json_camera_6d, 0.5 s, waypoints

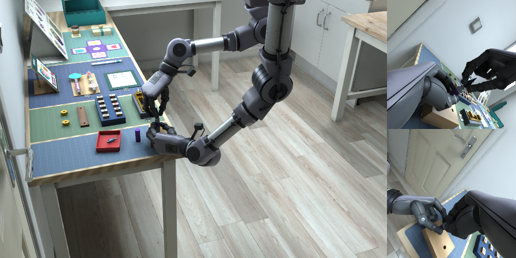R -120 -53 1463, 0 85 53, -77 33 -54, 5, tips 15 37 124, 21 55 126, 5 58 125, -12 43 56, -28 40 51. L -121 -11 1485, -34 -50 80, 94 -17 29, 10, tips 15 -35 124, 22 -59 126, 5 -59 125, -12 -43 55, -28 -40 51. Base. Camera 854, 1 -85 -53
{"right": {"position": [-0.120, -0.053, 1.463], "rotation": [0.632, 0.409, -0.658, -0.775, 0.334, -0.537], "gripper": 0.005, "thumb": [0.015, 0.037, 0.124], "index": [0.021, 0.055, 0.126], "middle": [0.005, 0.058, 0.125], "ring": [-0.012, 0.043, 0.056], "little": [-0.028, 0.040, 0.051]}, "left": {"position": [-0.121, -0.011, 1.485], "rotation": [0.007, -0.846, -0.533, 0.942, -0.174, 0.289], "gripper": 0.010, "thumb": [0.015, -0.035, 0.124], "index": [0.022, -0.059, 0.126], "middle": [0.005, -0.059, 0.125], "ring": [-0.012, -0.043, 0.055], "little": [-0.028, -0.040, 0.051]}, "base": [0.000, 0.000, 0.000]}

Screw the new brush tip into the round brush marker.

{"right": {"position": [-0.120, -0.053, 1.464], "rotation": [0.889, 0.247, -0.386, -0.458, 0.476, -0.751], "gripper": 0.011, "thumb": [0.015, 0.033, 0.124], "index": [0.021, 0.060, 0.126], "middle": [0.005, 0.062, 0.126], "ring": [-0.012, 0.043, 0.056], "little": [-0.027, 0.040, 0.052]}, "left": {"position": [-0.121, -0.010, 1.485], "rotation": [0.005, -0.846, -0.533, 0.941, -0.175, 0.288], "gripper": 0.000, "thumb": [0.019, -0.062, 0.112], "index": [0.020, -0.045, 0.120], "middle": [0.005, -0.047, 0.120], "ring": [-0.012, -0.043, 0.056], "little": [-0.027, -0.040, 0.050]}, "base": [0.000, 0.000, 0.000]}
